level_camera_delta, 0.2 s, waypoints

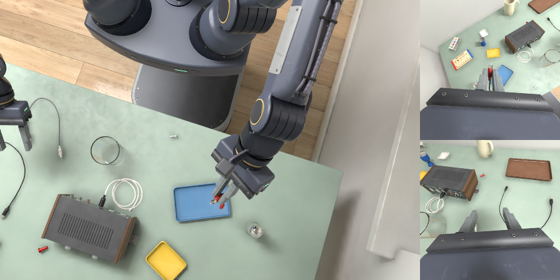R -506 945 126, 0 65 -76, -100 0 1, 58. L 28 734 -1, -38 74 -55, -62 24 75, 10. Base. Camera 1082, 1 99 15, 100 -1 0

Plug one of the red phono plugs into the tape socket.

R500500500 L443498510509497510490 B500500500
